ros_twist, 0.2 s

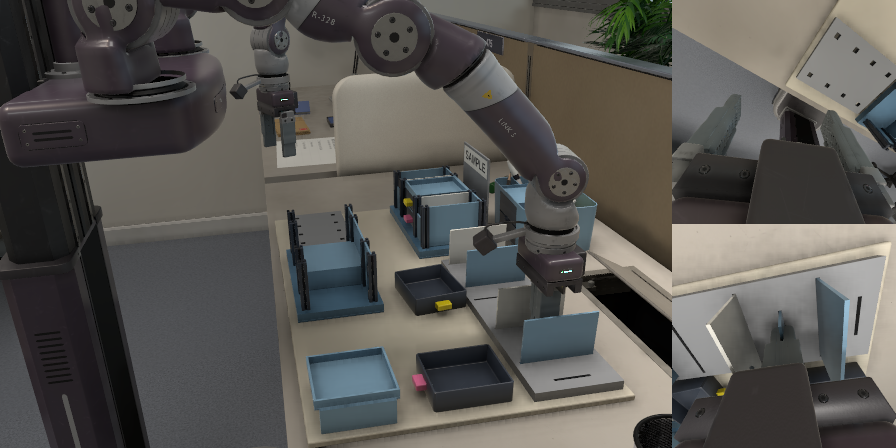R 565 -276 51, 0 0 -100, 0 -100 0, 2. L 242 339 176, -1 -1 -100, 34 -94 0, 94. Base. Camera 194 -982 534, 11 92 -39, 99 -14 -5

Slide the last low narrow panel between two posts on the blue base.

right_twist: {linear: {x: -0.002, y: 0.003, z: 0.120}, angular: {x: 0.00, y: 0.00, z: 0.00}}
right_gripper: {position: 0.000}
left_twist: {linear: {x: 0.000, y: 0.000, z: 0.000}, angular: {x: 0.00, y: 0.00, z: 0.00}}
left_gripper: {position: 0.094}
cmd_vel: {linear: {x: 0.000, y: 0.000}, angular: {z: 0.00}}
